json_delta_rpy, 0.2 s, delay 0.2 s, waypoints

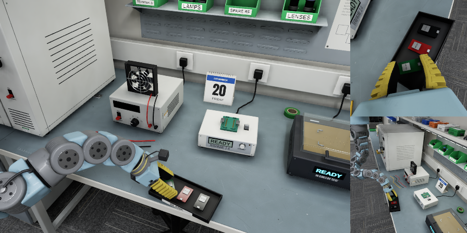R 549 215 17, 54 34 -77, 53 -85 0, 51. Base. Camera 767 -290 672, -31 75 -58, 93 37 0

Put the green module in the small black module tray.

{"arm": {"position": {"x": -0.2, "y": 0.9, "z": -0.6}, "rotation": {"roll": -0.1, "pitch": 0.0, "yaw": -0.2}, "grip": 0.48}, "base": {"forward": 0.4, "left": 0.0, "turn_left": 0.0}}
